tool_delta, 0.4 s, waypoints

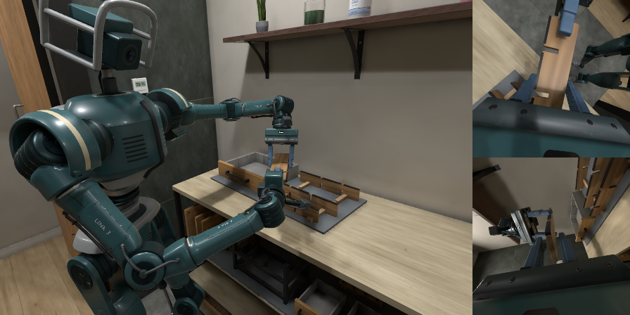R 111 339 758, 23 0 97, 1 100 0, 31. L 135 336 852, -11 89 -44, -97 0 23, 57. Base. Camera 1411, -2 34 94, 100 5 0

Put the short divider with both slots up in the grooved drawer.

R499501507500500500500 L500500500500500500490 B500500500
